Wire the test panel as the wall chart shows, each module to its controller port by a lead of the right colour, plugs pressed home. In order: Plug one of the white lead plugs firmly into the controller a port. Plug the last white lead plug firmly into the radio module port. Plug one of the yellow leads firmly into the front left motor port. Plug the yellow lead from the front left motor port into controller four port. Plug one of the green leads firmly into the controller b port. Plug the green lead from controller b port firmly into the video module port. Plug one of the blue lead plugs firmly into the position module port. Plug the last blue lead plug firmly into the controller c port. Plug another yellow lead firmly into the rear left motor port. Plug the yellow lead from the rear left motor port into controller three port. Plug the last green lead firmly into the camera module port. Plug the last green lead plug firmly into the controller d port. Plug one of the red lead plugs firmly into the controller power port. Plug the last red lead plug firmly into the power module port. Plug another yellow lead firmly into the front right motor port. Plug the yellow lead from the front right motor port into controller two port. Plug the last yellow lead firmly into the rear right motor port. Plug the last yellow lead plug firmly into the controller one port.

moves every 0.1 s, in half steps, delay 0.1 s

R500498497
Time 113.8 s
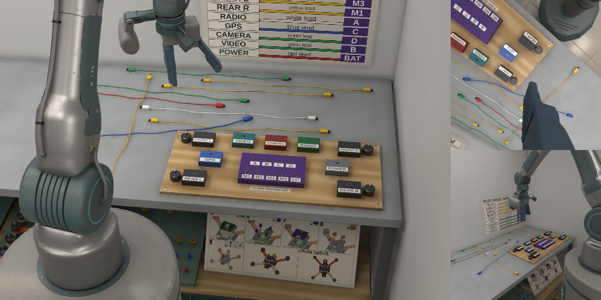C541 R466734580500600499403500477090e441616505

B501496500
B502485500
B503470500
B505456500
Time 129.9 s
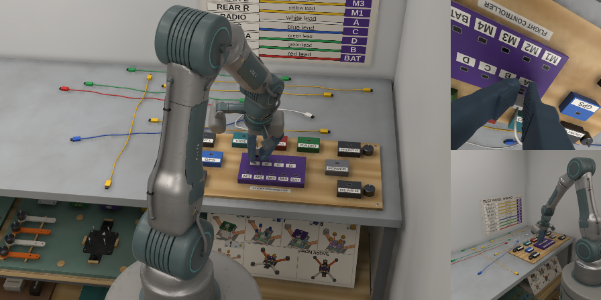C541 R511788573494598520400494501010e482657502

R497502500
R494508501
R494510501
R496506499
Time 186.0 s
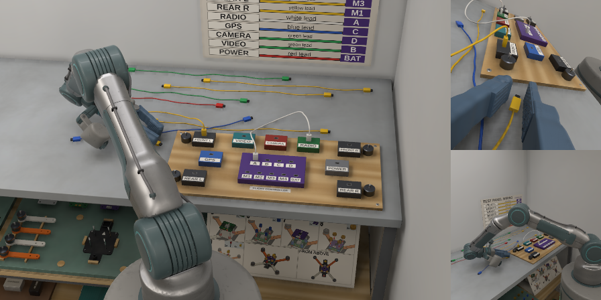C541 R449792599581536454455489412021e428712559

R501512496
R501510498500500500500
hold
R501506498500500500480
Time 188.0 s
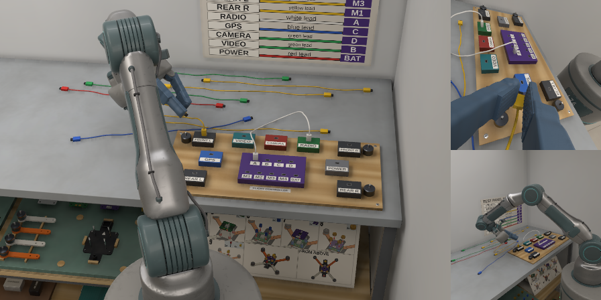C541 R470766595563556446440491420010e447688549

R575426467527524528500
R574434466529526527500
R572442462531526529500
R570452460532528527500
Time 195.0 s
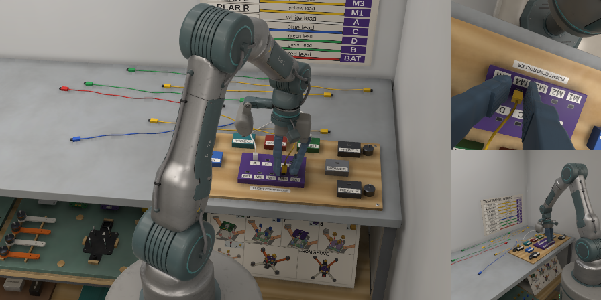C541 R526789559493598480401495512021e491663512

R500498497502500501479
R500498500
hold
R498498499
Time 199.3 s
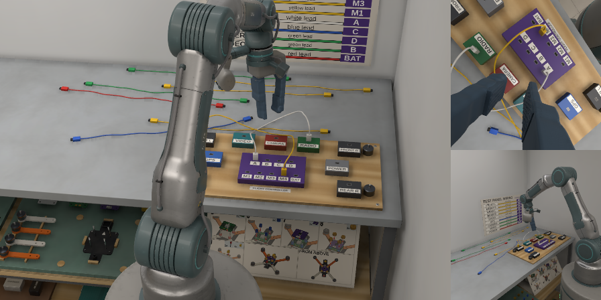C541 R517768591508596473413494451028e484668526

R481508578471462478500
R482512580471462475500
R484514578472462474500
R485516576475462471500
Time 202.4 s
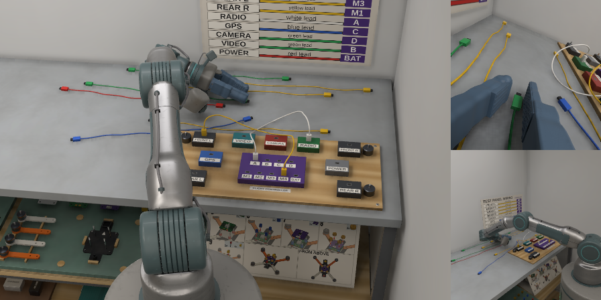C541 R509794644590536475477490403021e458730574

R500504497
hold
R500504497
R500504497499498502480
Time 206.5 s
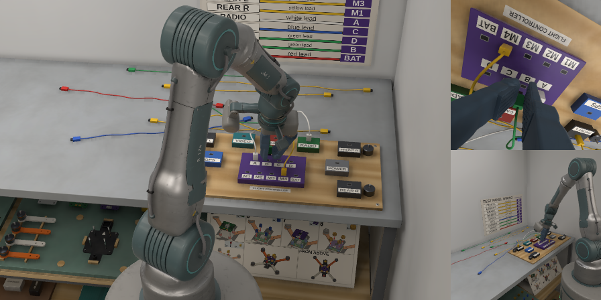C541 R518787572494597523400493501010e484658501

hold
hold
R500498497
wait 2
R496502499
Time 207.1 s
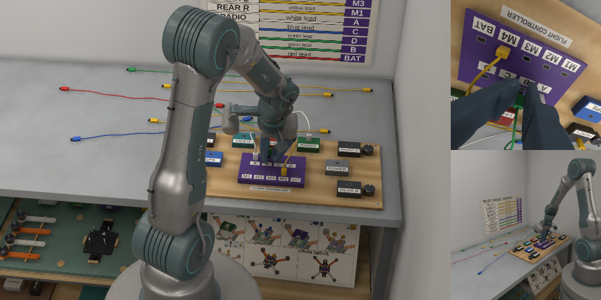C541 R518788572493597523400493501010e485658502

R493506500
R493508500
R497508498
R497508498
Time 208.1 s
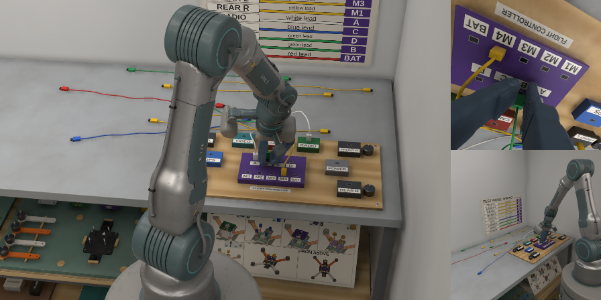C541 R517791572493597522400493501010e486659504

R498504499492500501500
R500504497492500501500
hold
hold
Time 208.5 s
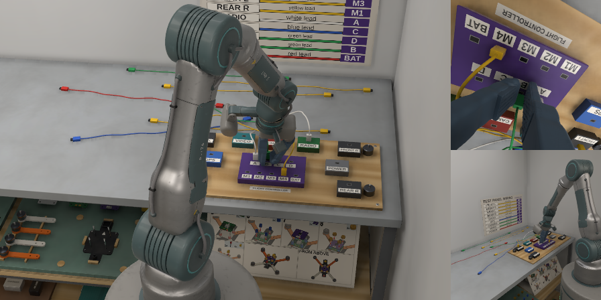C541 R517791573493598518400493501010e486659505

R498506496500494500500
R498506496499490502500
R497506498497504500500
R496508499497516500500
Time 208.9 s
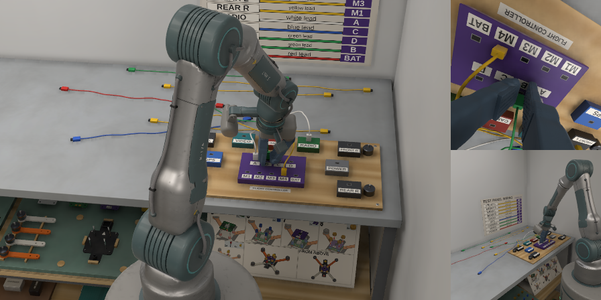C541 R517791572492598518400492498010e486659505

R497508498499508502500
R497506498499496502500
R500502497500494500500
R500500497500496500511
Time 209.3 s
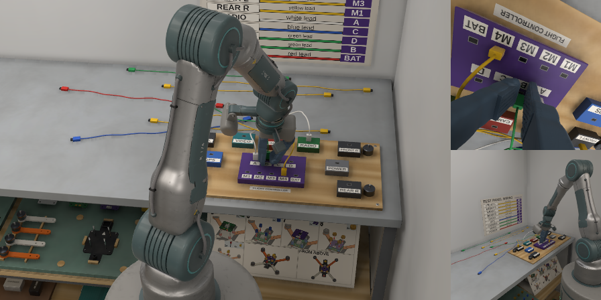C541 R517791573493598518400492503010e486659505

R500498497
R498498499500500500500
hold
hold
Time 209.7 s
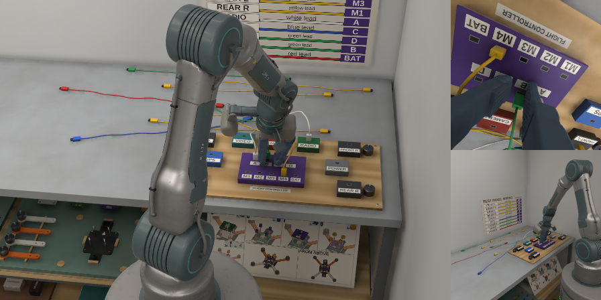C541 R517791573493598518400492501021e486659505

R497496498
R494496498497500500500
R494494498487502500500
R497494500474506501500
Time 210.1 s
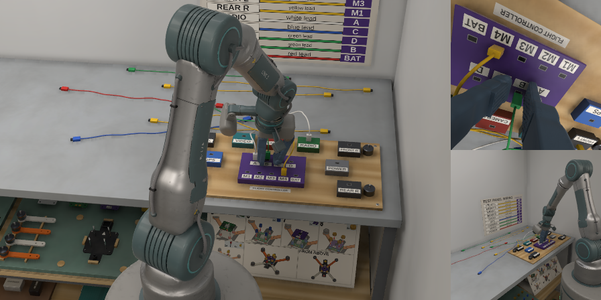C541 R516791572492598516400492502021e486659505

R498494499467506500500
R500494500467506500500
R498494499467506500500
R498494499468506499500
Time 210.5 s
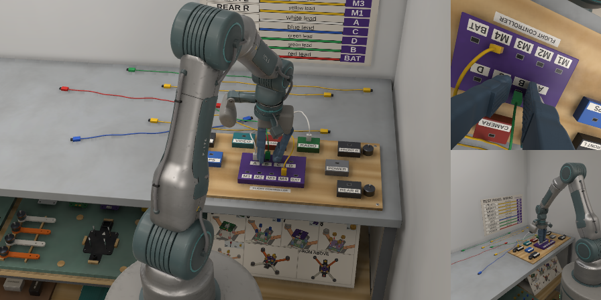C541 R517790573493600494401493508021e487662513

R501494498480504500500
R503496500
hold
hold
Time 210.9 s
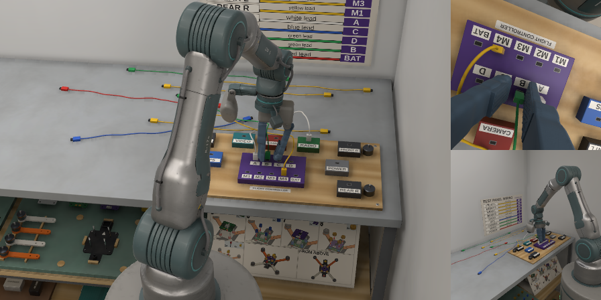C541 R517789573492598481401494511021e489666519

hold
R498498499501500498479
hold
R498498496500500500500
hold
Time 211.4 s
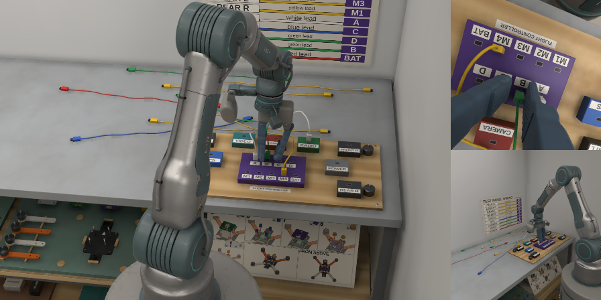C541 R517789573493598482401495511021e489665519

hold
hold
hold
hold
R498500496513500500500
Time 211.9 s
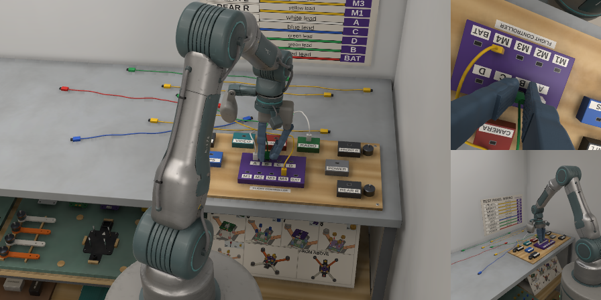C541 R517789573492598482401494511011e489665519

R499500494526500499500
R498502493528500499500
R499504494522500497500
R498504496
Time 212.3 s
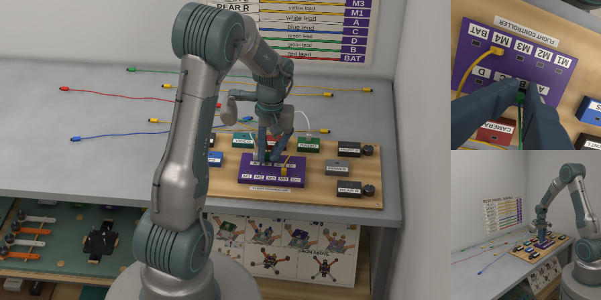C541 R517790573493600496401493510011e487662513

R498506496500500500500
R496512495496500502500
R496520495495500504500
R495526494
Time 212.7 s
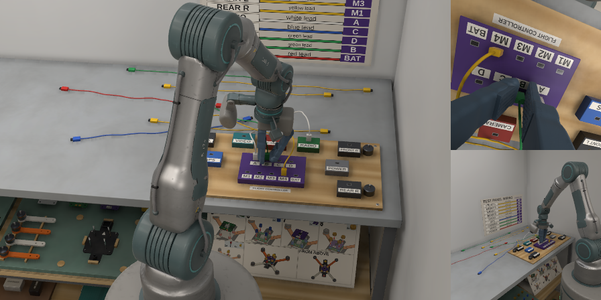C541 R517790572494600501401494510011e487661511

R495530494
R495530494496498502500
hold
hold
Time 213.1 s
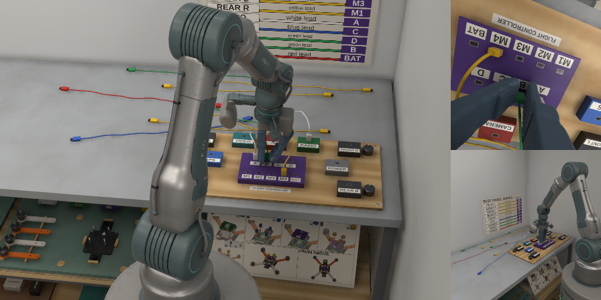C541 R517790572494600501401494511011e487662511

R496514495496498502500
R497502498500500500500
R498498499
hold
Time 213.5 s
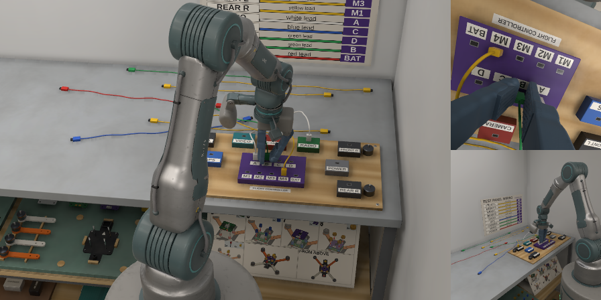C541 R517790572494600500401494511011e487661511

hold
hold
R498500499499500502500
R498500499496502505500
R497504498
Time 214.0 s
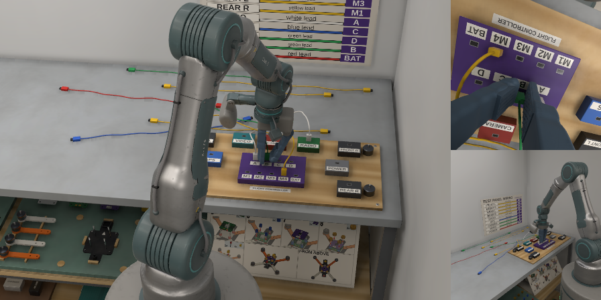C541 R517790572494600500401494511011e487662511

R497506498
R496514495499500502500
R495522494496500502500
R495528494
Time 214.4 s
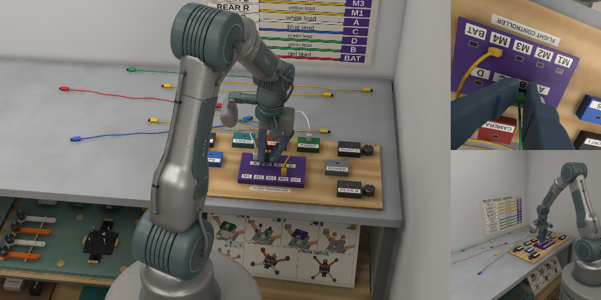C541 R517790573492600499401493512011e487662512

R493530492496500502500
hold
hold
hold
R496514495499500502500
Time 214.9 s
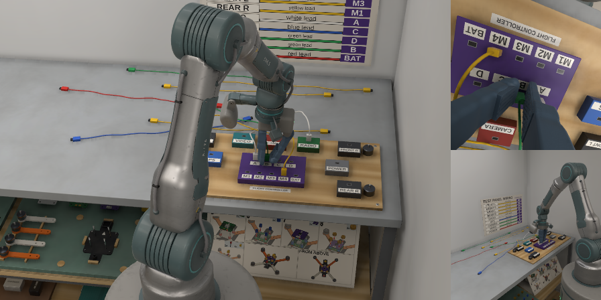C541 R517791573493600499401493512011e488662513

R497502498500500500510
R498498499500500500508
hold
hold
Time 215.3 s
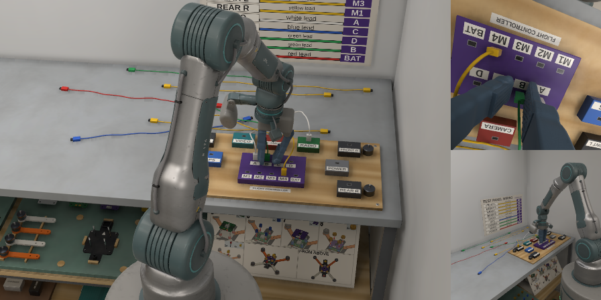C541 R517791573493600499401493512020e487662512

hold
R498496496
R497490498
R497472498
R497452500500498500500
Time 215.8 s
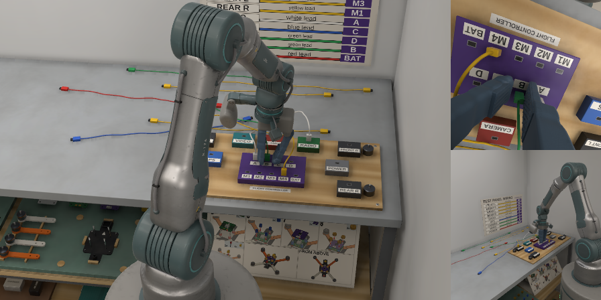C541 R517790573493600499401493512019e487662512

R491430508500490500500
R480420520501482498497
R459428547500474497500
R441446571500466497493
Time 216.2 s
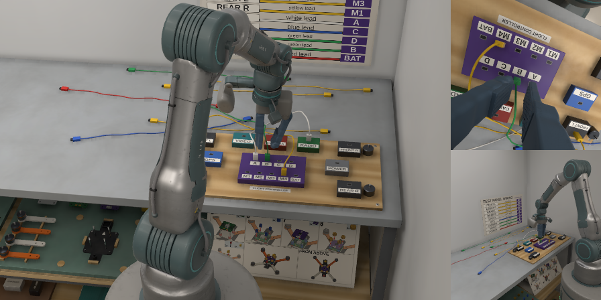C541 R515777575493600499400493505019e483659506

R429466587501464498500
R425476589501466498500
R424486590501466498500
R424494593504466498496
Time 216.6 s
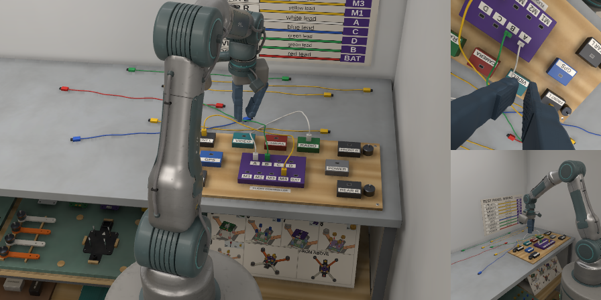C541 R501769592496600497402496480012e479661513

R424500593504468498500
R424504590503468500500
R424508590503468500500
R426512592503468500500
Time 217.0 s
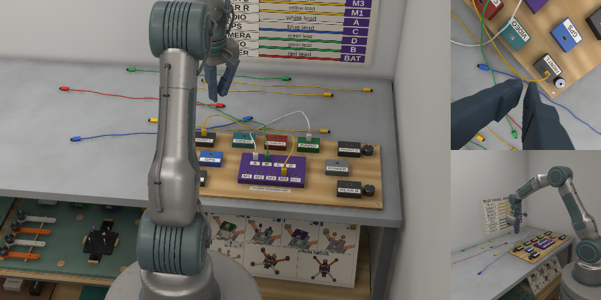C541 R485769613499600498410498457006e474667527

R426518592504468501500
R425524589504468501500
R426530587503468500500
R429536587503468500500
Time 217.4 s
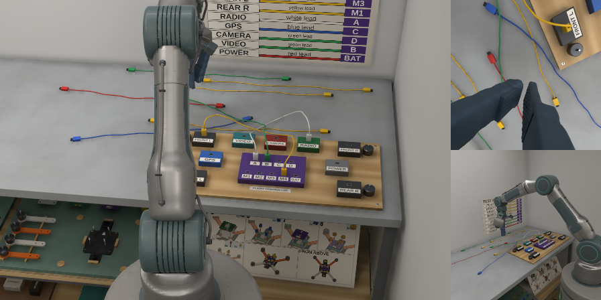C541 R469773632500600499423499436006e468678543

R435546579503468500500
R445552566504470501500
R462560547503474502500
R479560527502480501500
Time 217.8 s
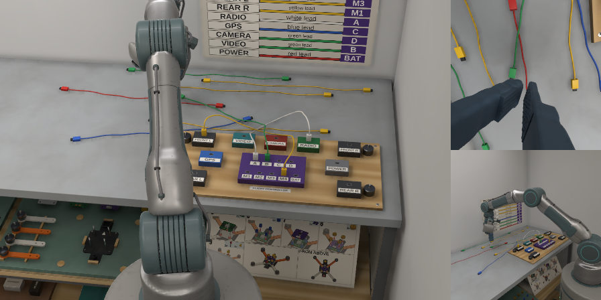C541 R455782650501600499440500420006e461695558

R492552511502488501500
R497538500
R501520498
hold
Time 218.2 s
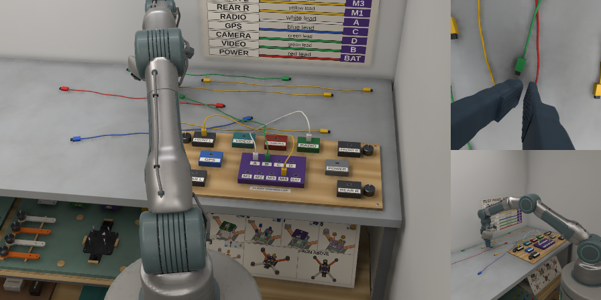C541 R453794654500600500448500414006e460702562

hold
hold
R501506496501500498500
R502514497
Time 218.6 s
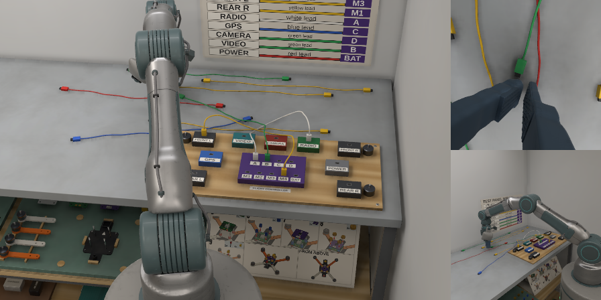C541 R453795654500600500448500414006e460703563

R501514498
R499510494
R490504480
R480498467
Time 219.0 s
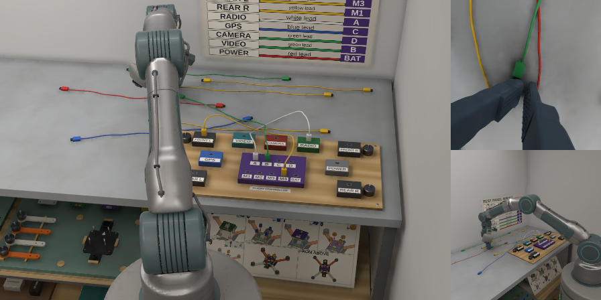C541 R453798653500600500448500414006e460703563

R478496463
R481498468
R488498479
hold
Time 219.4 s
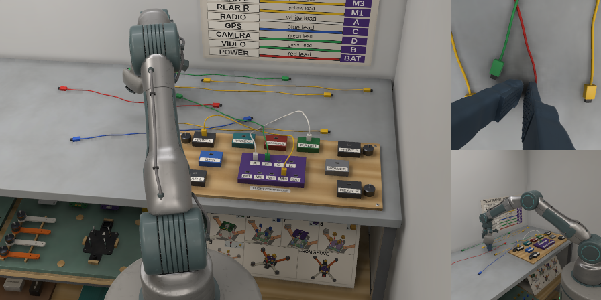C541 R449798646500600501448501414006e458697559

R500490500
R503480502
R503466502
R501456498
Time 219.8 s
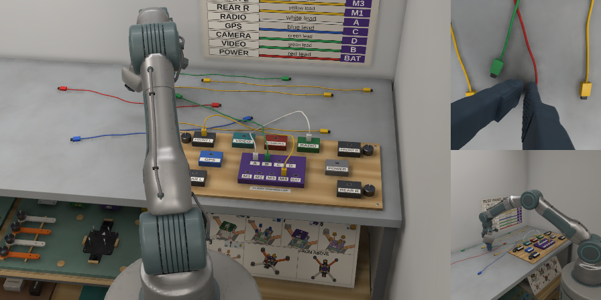C541 R449796646500600500448500414006e458696558

R500466497
hold
hold
hold
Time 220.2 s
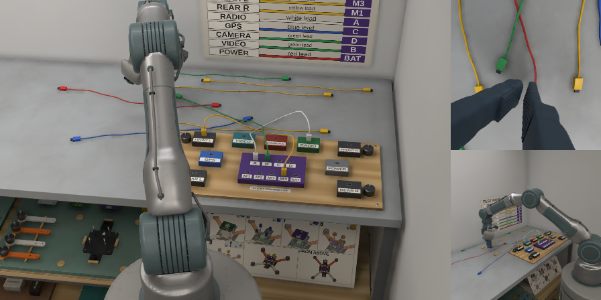C541 R449791647500600500448500414006e458694557

R498488489500516500500
R497478480500532500500
R498476476500542500500
R500482477500550500500
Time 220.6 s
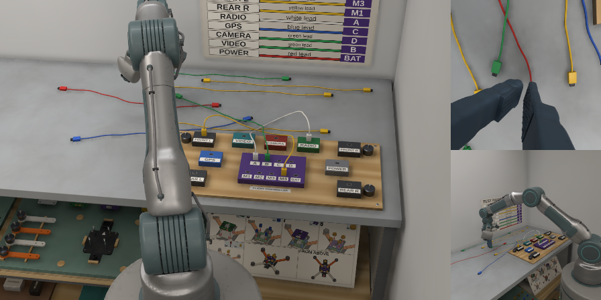C541 R449788644500600500436500423006e458692555

R502488481500554500500
R501488486500554500503
R501488488500552500500
R503490490500552500504
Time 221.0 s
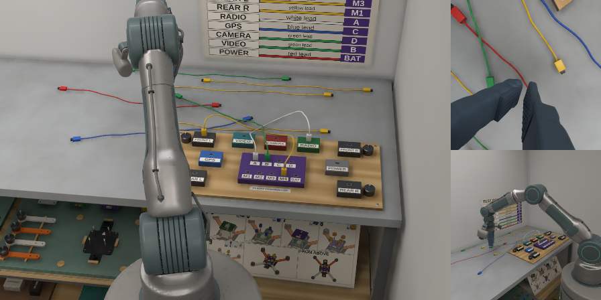C541 R449786641501600500411501454009e458688552

R506492489497552500500
R504492491493554500500
R503492492490554500500
R503494492489552502504
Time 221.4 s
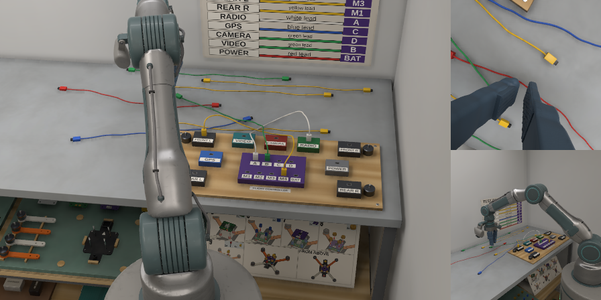C541 R450784639501600496400500493011e459688552

R505494494488552503500
R504494495489552504500
R502494497489552504500
R505496496488552506504
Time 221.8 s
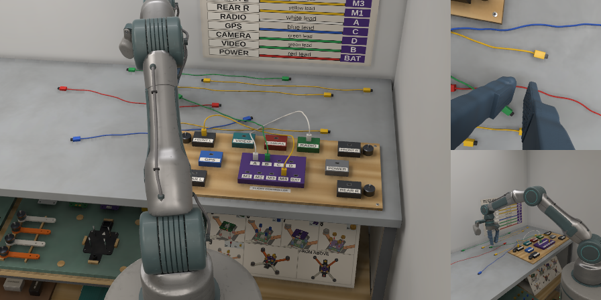C541 R450783638495599489405499532015e460691555

R504496498488552509500
R503496500490550510500
R503496500490550510500
R503496500490552513504
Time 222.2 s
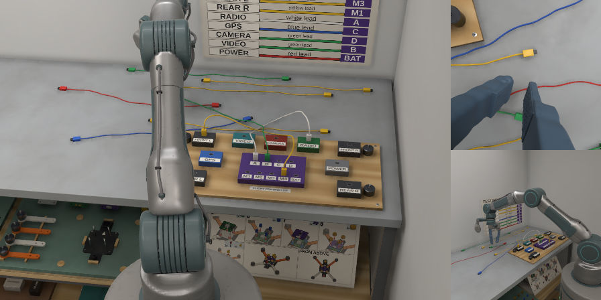C541 R451783639484597484424498565019e464694557

R503496502491552516500
R503496502492550517500
R502498504494550515500
R501494506495550516504
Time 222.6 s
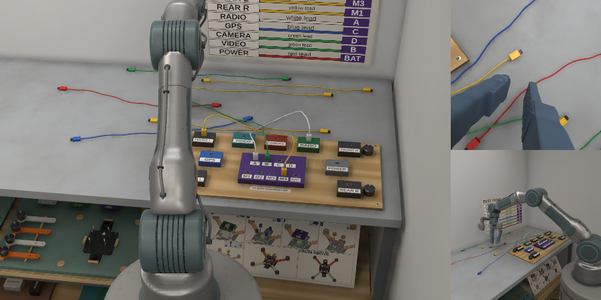C541 R452783639468594487455497589023e469694557

R502496507497550518500
R504496508498550519500
R506496509500550520500
R504498511502550521500
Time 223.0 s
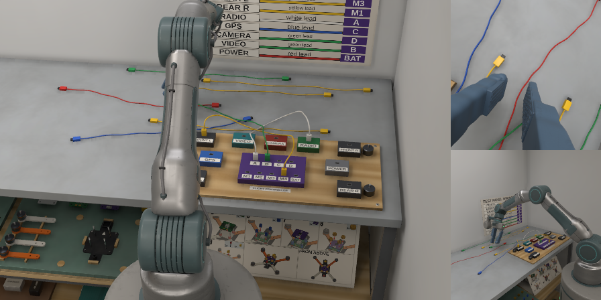C541 R453783642453588500492496600027e474691554

R505498514504550521500
R505498514507548520503
R508496516510548520500
R508498516512546521500
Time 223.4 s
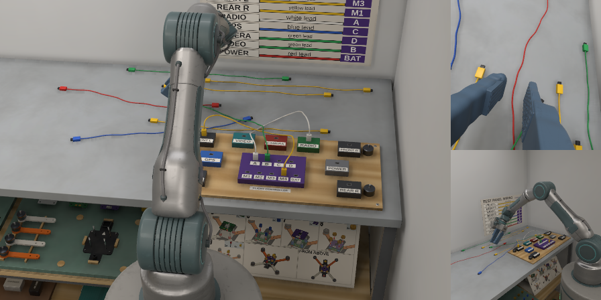C541 R454783645443579522530495595030e478685549

R510500517515544524500
R511502518517542523500
R512504524521530526500
R509506527525516529500
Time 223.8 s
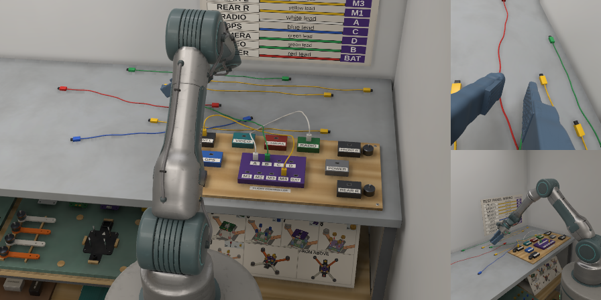C541 R456784649442565548559493580030e480681545

R513514535531504531500
R512518537533498533500
R508524526525498524500
R502524511513500512500
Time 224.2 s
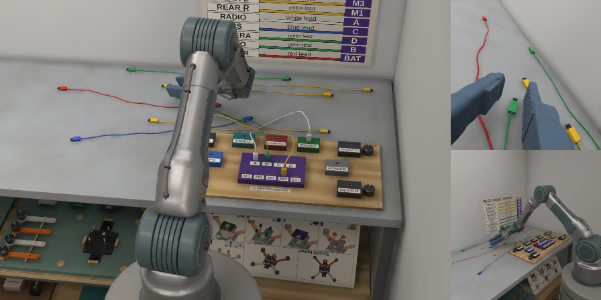C541 R459788657432540561563490577030e486691552

R497512500505500504500
R498502499
hold
hold
R495500496500500500495
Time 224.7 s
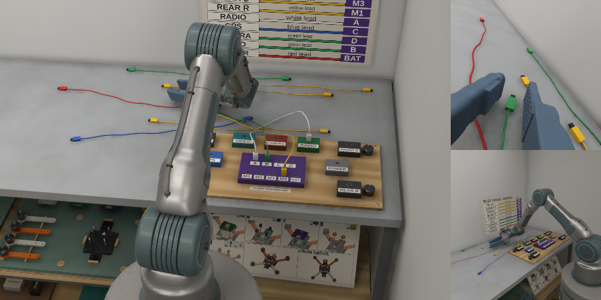C541 R459791658431536563564489576030e488696556

R494502495500500500490
R492504494
R492506494
R495510496
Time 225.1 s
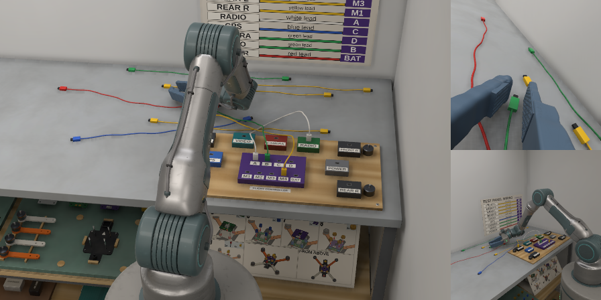C541 R458792657431536563564490576020e488696556

R497512498
R498512499
R498508499
hold
